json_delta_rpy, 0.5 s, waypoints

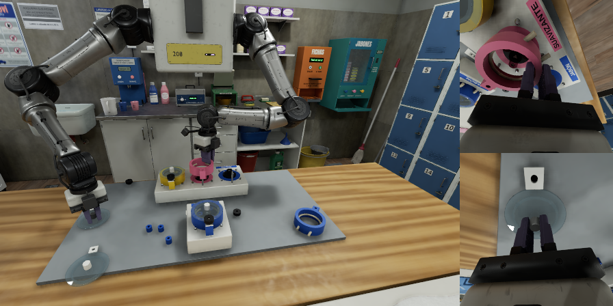R 407 -351 35, 0 0 -100, -51 86 0, 14. L 249 26 131, 0 0 -100, -70 72 0, 12. Base. Camera 1000 -37 504, -89 18 -42, 19 98 2

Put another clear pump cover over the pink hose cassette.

{"right": {"position": {"x": 0.0, "y": -0.1, "z": 0.1}, "grip": 0.00}, "left": {"position": {"x": 0.3, "y": -0.4, "z": -22.7}, "grip": 0.00}, "base": {"forward": 0.0, "left": 0.1, "turn_left": 0.0}}
